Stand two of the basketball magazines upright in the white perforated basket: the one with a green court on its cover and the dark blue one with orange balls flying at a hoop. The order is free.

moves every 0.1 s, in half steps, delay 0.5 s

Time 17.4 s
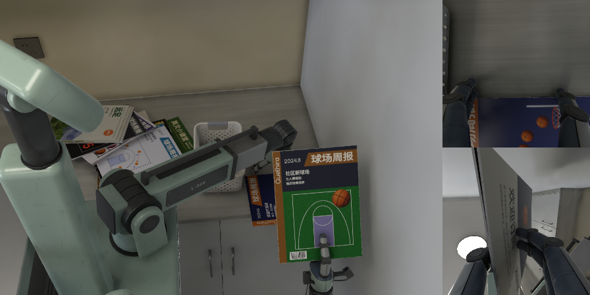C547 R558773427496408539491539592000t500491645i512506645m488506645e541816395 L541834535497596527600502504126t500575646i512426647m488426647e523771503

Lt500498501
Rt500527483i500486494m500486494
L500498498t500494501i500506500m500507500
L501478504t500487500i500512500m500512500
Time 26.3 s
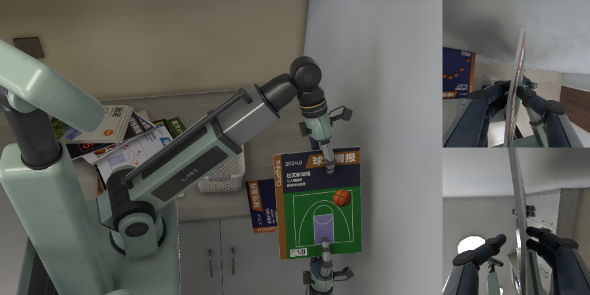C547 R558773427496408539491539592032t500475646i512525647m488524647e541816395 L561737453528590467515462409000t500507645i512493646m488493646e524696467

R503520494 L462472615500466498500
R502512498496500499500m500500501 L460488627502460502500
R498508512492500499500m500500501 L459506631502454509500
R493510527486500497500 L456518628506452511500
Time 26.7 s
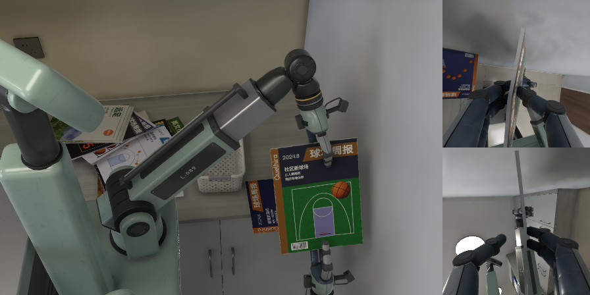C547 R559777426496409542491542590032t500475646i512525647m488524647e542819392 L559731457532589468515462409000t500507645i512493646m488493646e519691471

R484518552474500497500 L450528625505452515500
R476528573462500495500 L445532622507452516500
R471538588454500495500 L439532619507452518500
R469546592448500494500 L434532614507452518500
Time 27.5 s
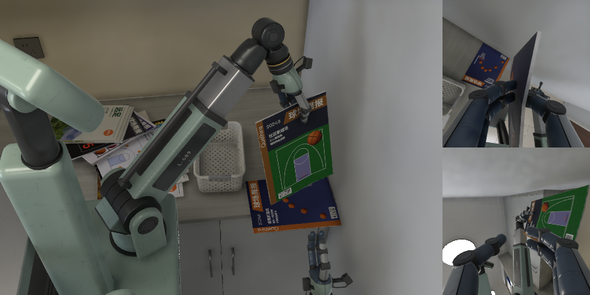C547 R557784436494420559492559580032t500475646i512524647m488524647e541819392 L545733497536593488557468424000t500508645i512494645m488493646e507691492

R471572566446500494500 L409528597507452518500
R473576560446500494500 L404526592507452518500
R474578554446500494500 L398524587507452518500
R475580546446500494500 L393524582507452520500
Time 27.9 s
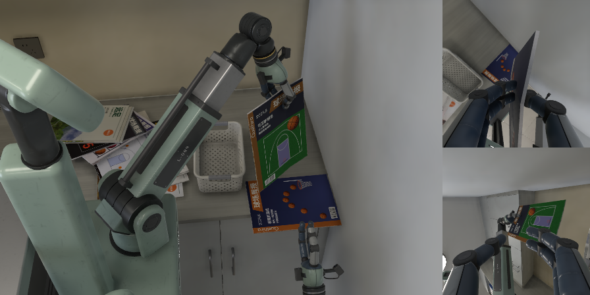C547 R553792448492436576493577564032t500475646i512524647m488524647e538817394 L535737512530595498575475438000t500508645i512494645m488493646e501694500

R477582538448500494500 L390522577507452520500
R476586532448500494500 L387522572507452520500
R477586526448500494500 L382520567507452520500
R478588518446500494500 L383518560505452517500
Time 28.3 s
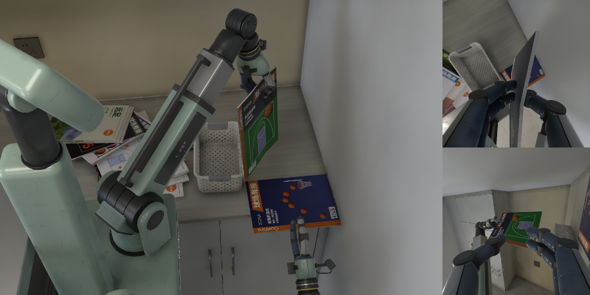C547 R548806460490463592496593537032t500475646i512524647m488524647e535815395 L519742529519598509591485462000t500508645i512494645m488493646e494697507

R478586510446500494500 L399514548503460515500
R479584504448502494500 L422510534504470513500
R484570499456502496500 L454504520502482509500
R489554496466500496500
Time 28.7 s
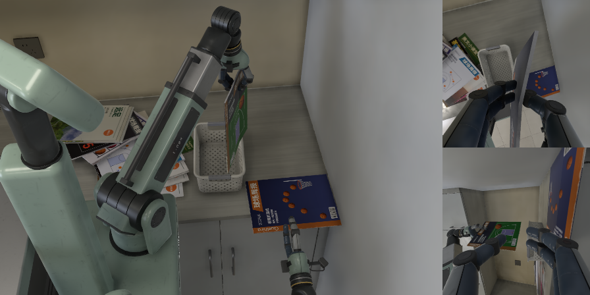C547 R544818466489486598499599514032t500475646i512524647m488524647e532812397 L503746540508599515598494483000t500508645i512494645m488493646e486700514

R495532495478500498500 L491498502
hold
hold
hold
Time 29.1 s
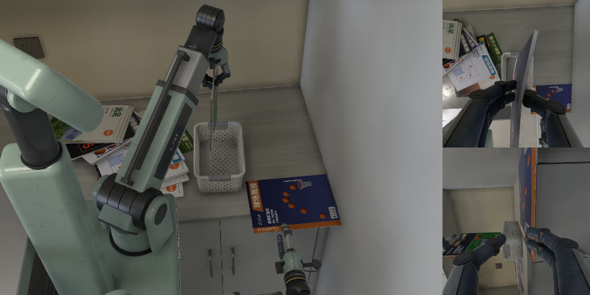C547 R541833468490516598502599484032t500475646i512524647m488524647e528810398 L487749548497598518600502504000t500508645i512494645m488493646e480702518

hold
hold
hold
R500498500
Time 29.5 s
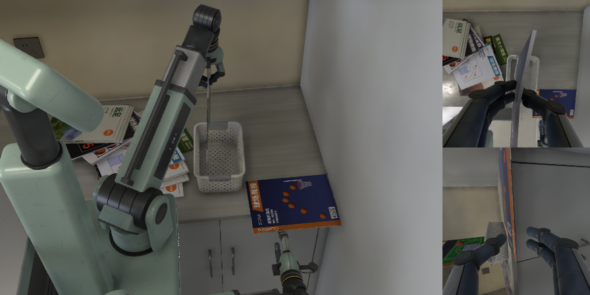C547 R540838468490525596503597475032t500475646i512524647m488524647e527809398 L486749549496598518600503506000t500508645i512494645m488493646e479702518

hold
R498498502
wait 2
R500500498
hold
Li500515493m500518491
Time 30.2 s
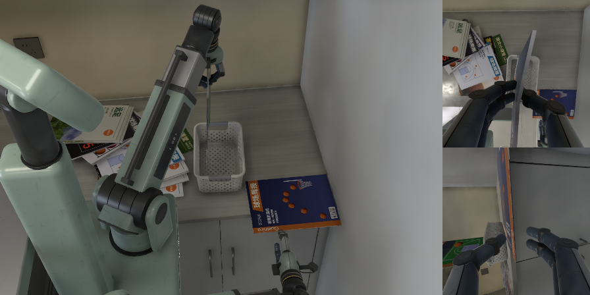C547 R540838468490526596503597474032t500475646i512524647m488524647e527809399 L486749549496598518600503506000t500508645i512494645m488493646e479702518

R501498506 L496508497500498500500
R498498522 L488528498500496500500
R496498542 L478558500500494500500
R493498562 L465586502500492500500
R492498574 L455600502500492500500
R491498582 L447600498500492500500
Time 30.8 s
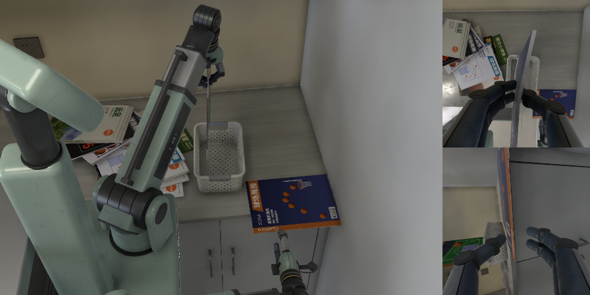C547 R540838468490526596503597474032t500475646i512524647m488524647e527809399 L486749549496598518600503506000t500508645i512494645m488493646e479702518

R492498576 L448588496
R492498564 L452576495500496500500
R493498550 L464564495
R495498536 L476554498
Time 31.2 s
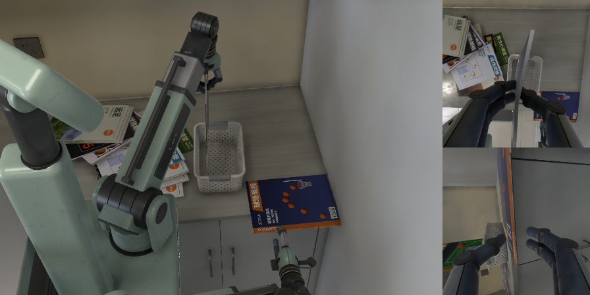C547 R539838474490526596503597474032t500475646i512524647m488524647e527809405 L482758549495598518600503509000t500508645i512494645m488493646e476711518

R498498522 L486542497
R500498512 L492530499
L496520497
hold
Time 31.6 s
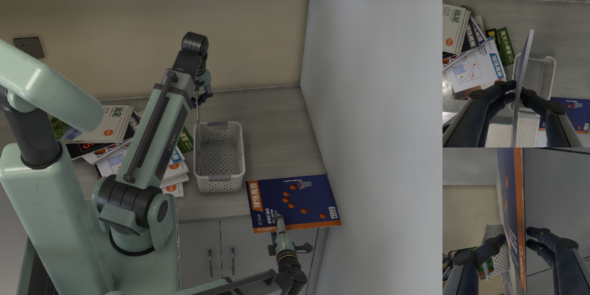C547 R538838486490526596503597474032t500475646i512524647m488524647e527809415 L475772549495598518599503512000t500507645i512494645m488493646e469723516

hold
hold
hold
Rt500506499i500495500m500495500 L502500498500498500500t500488494i500509496m500510496
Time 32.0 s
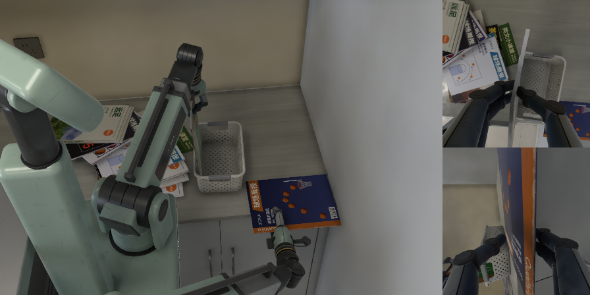C547 R537838490490526596503597474032t500475646i512524647m488524647e526809417 L472779549495598518599503512000t500507645i512494645m488493646e468728516

R500498498 Lt500501500i500501500m500501500
Rt500506500i500495500m500495500 Lt500502500i500498500m500498500
Rt500505500i500495500m500495500 Lt500504500i500496500m500496500
Rt500505500i500495500m500495500 L500500500t500510500i500489500m500490500
Rt500505500i500495500m500495500 Lt500525499i500476500m500481499
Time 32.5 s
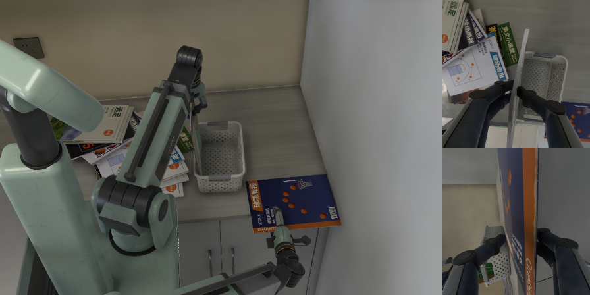C547 R537838490490526596503597474028t500477646i512522647m488522647e526809417 L472780549495598518599503512000t500508645i512493646m488492646e467728515

Rt500505500i500495500m500495500 Lt500529500i500470501m500473500
Rt500505500i500495500m500495500 L500498498t500536500i500463501m500467501
Rt500505500i500495500m500495500 Lt500537500i500465500m500459500
Rt500505500i500495500m500495500 Lt500533501i500464500m500462500
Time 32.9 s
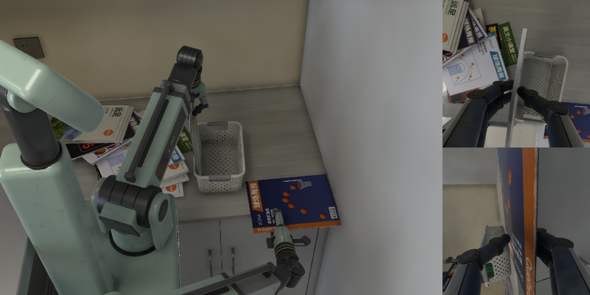C547 R537838490490526596503597474017t500483645i512517647m488517647e526809417 L472780549495598518599503513007t500513645i512489646m488488646e468728515

Rt500500499i500495500m500495500 Lt500520500i500476499
Rt500499500i500495500m500494500
Rt500502499i500499499m500499499 Lt500506499m500497499
Rt500513495i500494496m500493496
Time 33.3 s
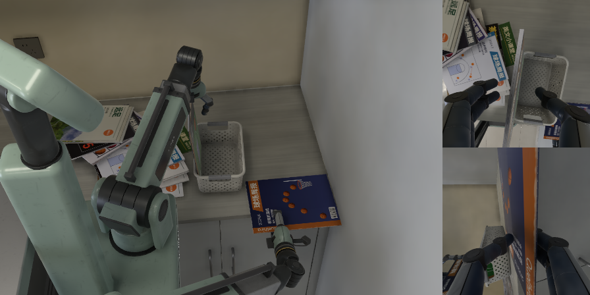C547 R537838490490526596503597474006t500489646i512512647m488511647e526809417 L472780549495598518599503513084t500552646i512450648m488452648e468728515

Rt500522489i500488493m500487493 Lt500502500
Rt500526485i500482491m500482490 Lt500499500
Rt500524486
Rm500482491 L498498498
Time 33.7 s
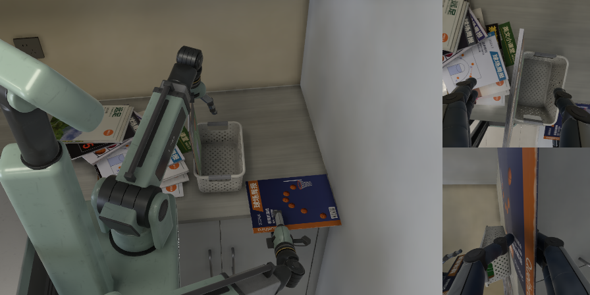C547 R537838490490526596503597474002t500489646i512508647m488507647e526809417 L472781549495598518599503513126t500575646i512427647m488427647e468728515

hold
L496496499
L496494499
L494494499
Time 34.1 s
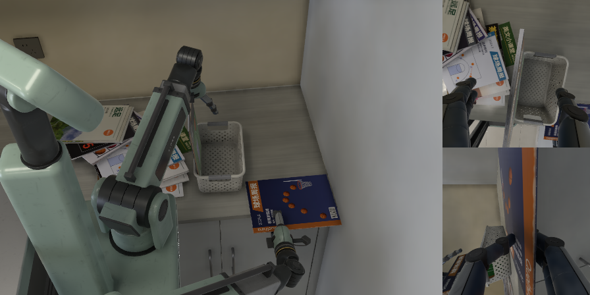C547 R537838490490526596503597474000t500492645i512507646m488507646e526809417 L472781549495598518599503513126t500575646i512426647m488426647e468728515

L494486497
L494472497
L494452497
L494428499
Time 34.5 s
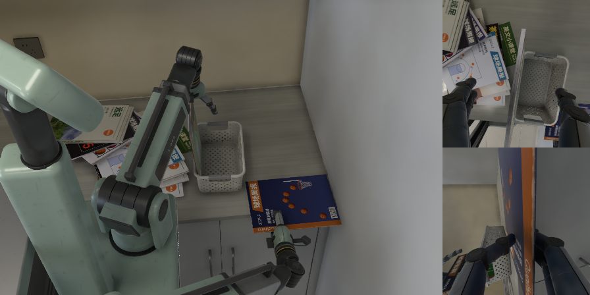C547 R537838490490526596503597474000t500492645i512507646m488507646e526809417 L471780549495598518599503513126t500575646i512426647m488426646e467728515

R501492494502500502500 L488414500
R502478488502502509500 L478404498
R502454478507504520500 L470412496
R504426468509506530500 L465428493
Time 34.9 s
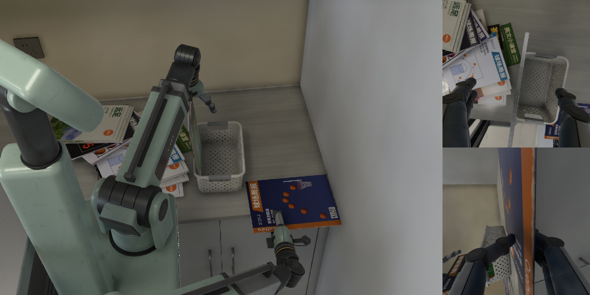C547 R537838490490526596503597474000t500492645i512507646m488507646e526809417 L470777549495598518599503513126t500575646i512426647m488426646e466726515

R503408464511508539500 L467452494
R503398462512508545500
R504396466513508549500
R504396470513508551500 L496494497
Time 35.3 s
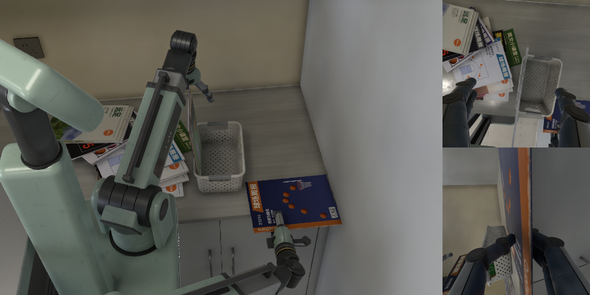C547 R537835488490524596499597475000t500492645i512507646m488507646e526808416 L468764549495598518599503513126t500575646i512426647m488426646e464715516

R504396480510506553500 L500496498
R502396490510506553500
R498396500509504552500
R497396507509504552500
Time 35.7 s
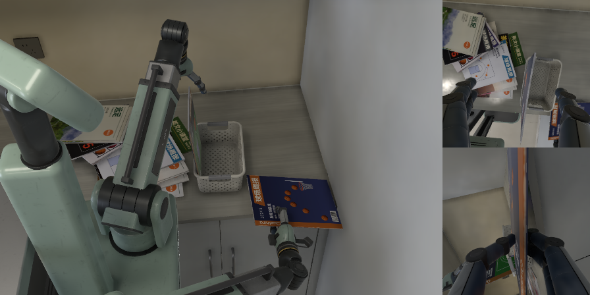C547 R538821483490517598477596481000t500492645i512507646m488506646e526800410 L464758548495598518599503513126t500575646i512426647m488426646e461710516

R493396513509502552500
R490396521509502552500
R486396530509500552500
R482396539509498552500
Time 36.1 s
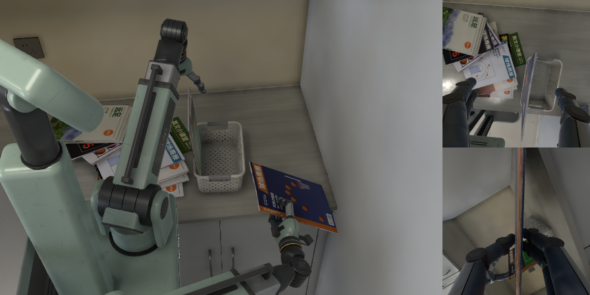C547 R538805481490509599451586487000t500492645i512507646m488506646e525790407 L463758548495598518599503513126t500575646i512426647m488426646e461710516

R479396549507498552500
R473398556507496552500
R466400565505496552500
R453404575504494554500
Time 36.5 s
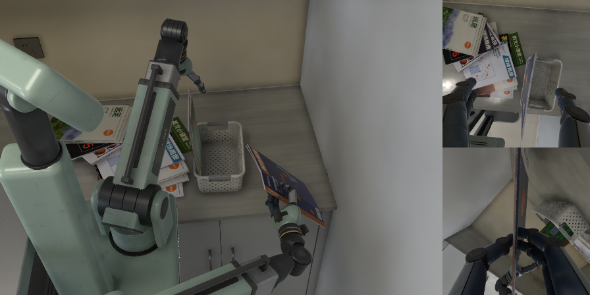C547 R536788485489501599426567491000t500492645i512507646m488506646e524781409 L464758548495598518599503513126t500575646i512426647m488426646e461710516

R441410587503494551500
R431416595503494551500
R422430601502494545500
R413448604501496539500
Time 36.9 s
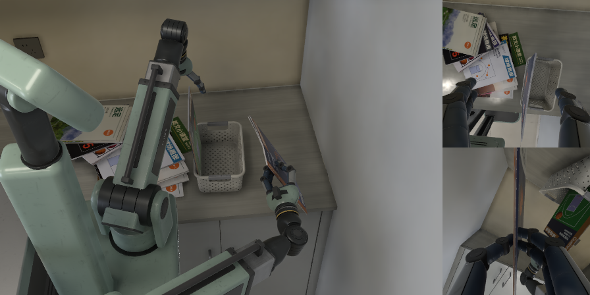C547 R533774492488497599413548491000t500492645i512507645m488506646e521771416 L464758548495598518599503513126t500575646i512426647m488426646e461710516

R405466606500496533500
R401476608499498528500
R408484599500498524500
R424488579499498518500
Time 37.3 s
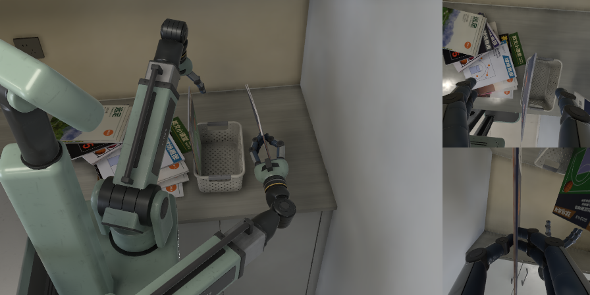C547 R523761506486492599403523488000t500492645i512507645m488506646e515763428 L463758548495598518599503513126t500575646i512426647m488426646e461710516

R449492554500498512500
R471494527
hold
hold
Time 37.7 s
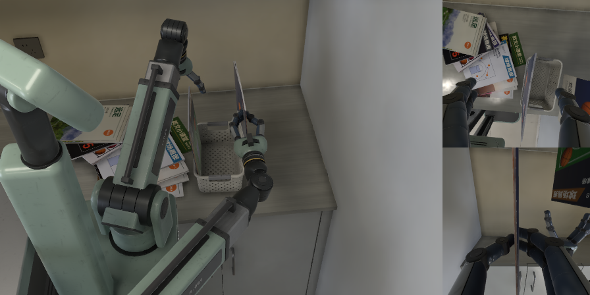C547 R507757525486491599401505486000t500492645i512507645m488506646e504761442 L463758548495598518599503513126t500575646i512426647m488426646e461710516

hold
hold
hold
hold
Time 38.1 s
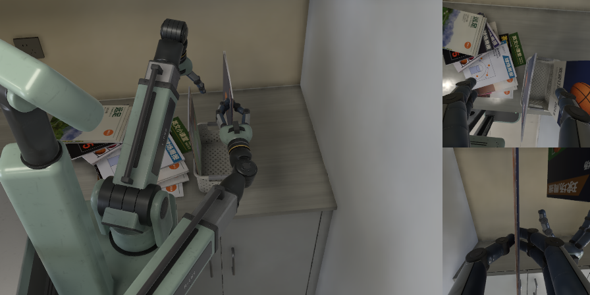C547 R502756530486491599401501486000t500492645i512507645m488506646e499760448 L463758548495598518599503513126t500575646i512426647m488426646e461710516

hold
R505496497
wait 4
R509514498500502500500i500484493
R514534499498506500500
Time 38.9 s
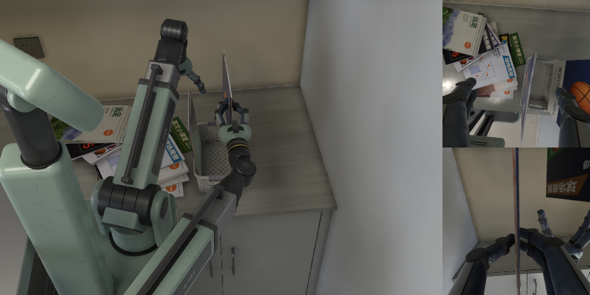C547 R502756530486491599401501486000t500492645i512507645m488506646e499760448 L463758548495598518599503513126t500575646i512426647m488426646e461710516

R527562499494510501500
R535580500494512501500
R538588501494510501500
R539588499495506503500
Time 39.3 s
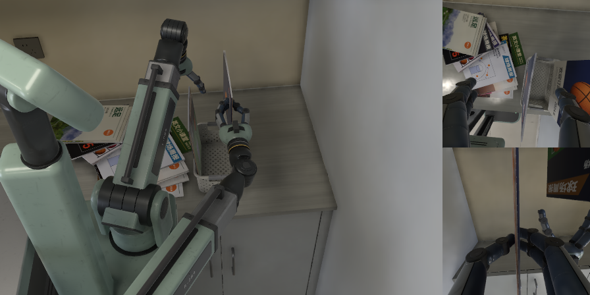C547 R502756530486491599401501486000t500492645i512507645m488506646e499760448 L463758548495598518599503513126t500575646i512426647m488426646e461710516

R535584498
R533578498499502504500
R527568499
R518556499
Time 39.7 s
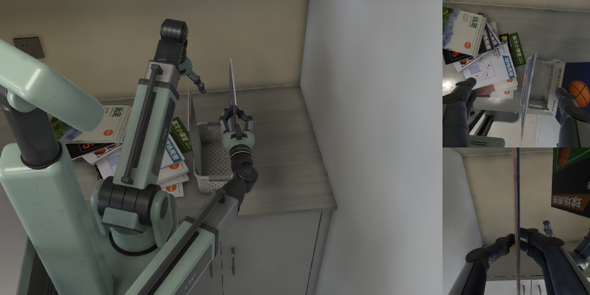C547 R507767530491494599400501491000t500492645i512507645m488506646e501768448 L463758548495598518599503513126t500575646i512426647m488426646e461710516

R509546498
R504538499
R502530498
R502524498
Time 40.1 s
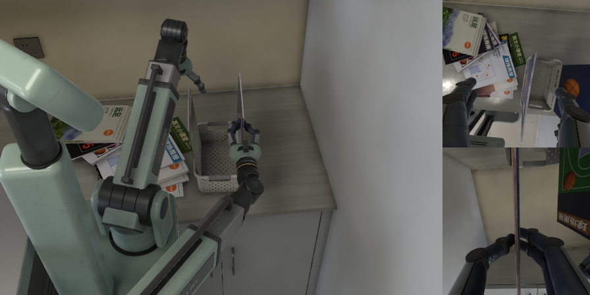C547 R512780531492495600400499492000t500492645i512507645m488506646e504777448 L463758548495598518599503513126t500575646i512426647m488426646e461710516

hold
hold
hold
hold
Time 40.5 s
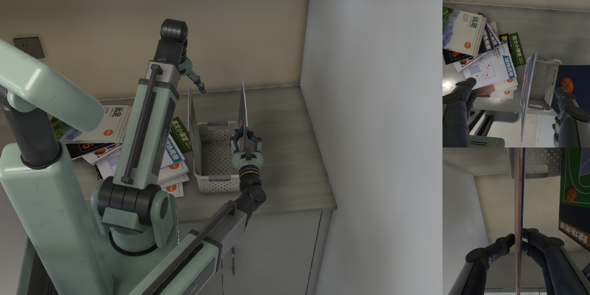C547 R513787531493495600400498493000t500492645i512507646m488506646e505783449 L463758548495598518599503513126t500575646i512426647m488426646e461710516

R502498498
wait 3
Rt500515493i500490496m500490495
Rt500503499i500498499m500498499
Rt500498500i500502500m500502500
R500498498t500496500i500503500m500504500
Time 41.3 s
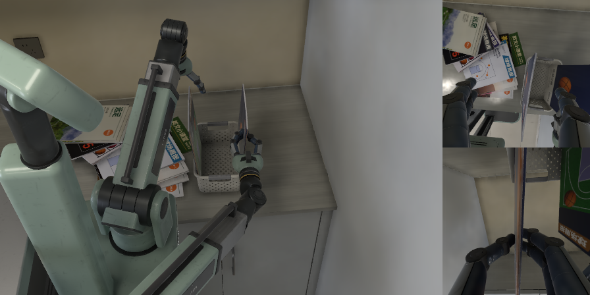C547 R513788531493495600400498492000t500492645i512507646m488506646e505784449 L463758548495598518599503513126t500575646i512426647m488426646e461710516

Rt500492500i500507500m500509500
Rt500479500i500522500m500522500
Rt500470500i500529501m500526501
Rt500474500i500526501m500526501
Ri500517500m500518500
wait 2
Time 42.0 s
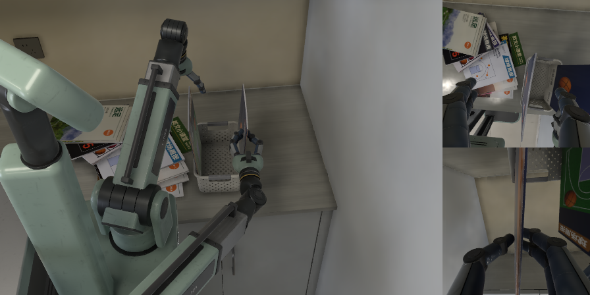C547 R513788531493495600400499493010t500485645i512513646m488512646e505784449 L463758548495598518599503513126t500575646i512426647m488426646e461710516

Ri500501500
R502498498500500502500
R502500498
R505500497499500506500 L496496497
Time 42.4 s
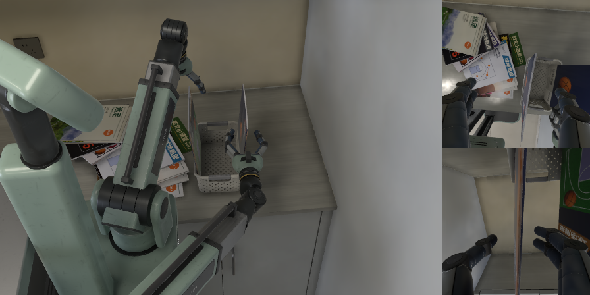C547 R513788531493495600400499493066t500457646i512541647m488540647e505784449 L463758548495598518599503513126t500575646i512426647m488426646e461710516

R507500497499500506500 L486494499
R507498497500500508500 L472488499
R506496499500500508500 L455484500
R505496493500500508500 L443482500
R506496477 L433482500
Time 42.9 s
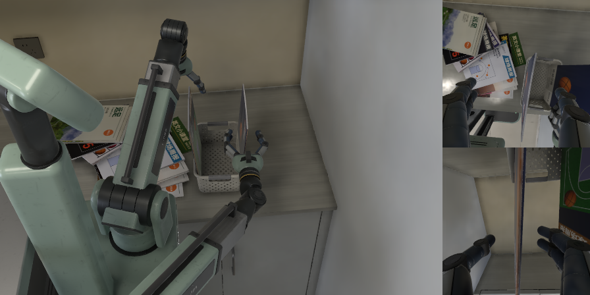C547 R513788531493495600400498493070t500456646i512543647m488543647e505785449 L463758548495598518599503513126t500575646i512426647m488426646e461710516

R506496454 L431484501
R505496430 L429488501
R506494412 L429490501
R507492399 L427492501
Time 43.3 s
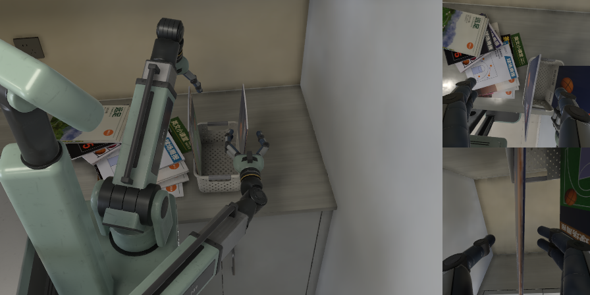C547 R514788531493495600400494493070t500456646i512543647m488543647e506785449 L459757548495598518599503513126t500575646i512426647m488426646e457709516

R512490392 L433492502
R517488387 L443494502
R520486392 L459494501
R520486406 L476496500
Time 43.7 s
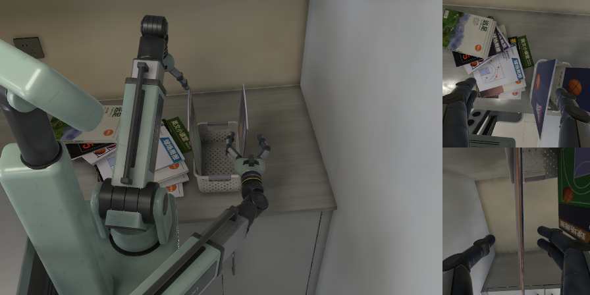C547 R515788524493495600401492493070t500456646i512543647m488543647e506784441 L448755549495598518599503513126t500575646i512426647m488426646e448708517

R517488430
hold
hold
R503498493
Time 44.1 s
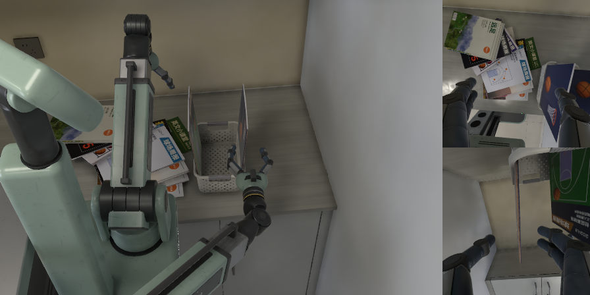C547 R517787506493495600401492493070t500456646i512543647m488543647e506782426 L437754550495598518599503513126t500575646i512426647m488426646e441707517

hold
hold
hold
hold
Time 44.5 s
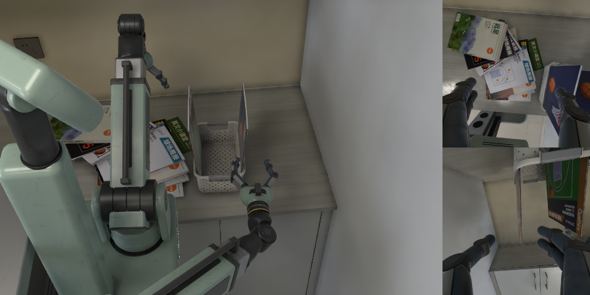C547 R518785497493495600401492493070t500456646i512543647m488543647e507781419 L436754550495598518599503513126t500575646i512426647m488426646e440707517

hold
hold
L502498498
hold
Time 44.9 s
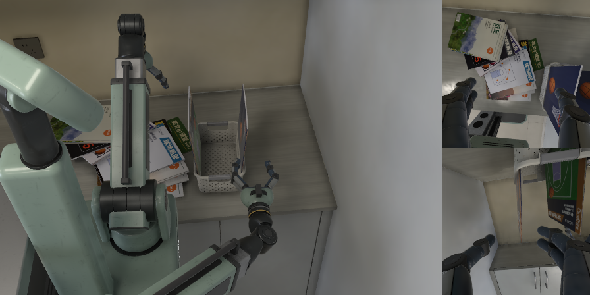C547 R519785497493495600401492493070t500456646i512543647m488543647e507781419 L436754550495598518599503513126t500575646i512426647m488426646e440707517

hold
hold
hold
hold
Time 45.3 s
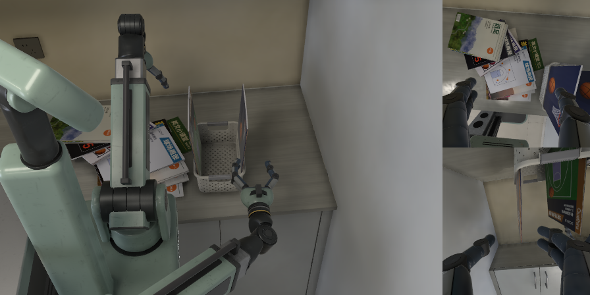C547 R519785497493495600401492493070t500456646i512543647m488543647e507781419 L436754550495598518599503513126t500575646i512426647m488426646e440707517

hold
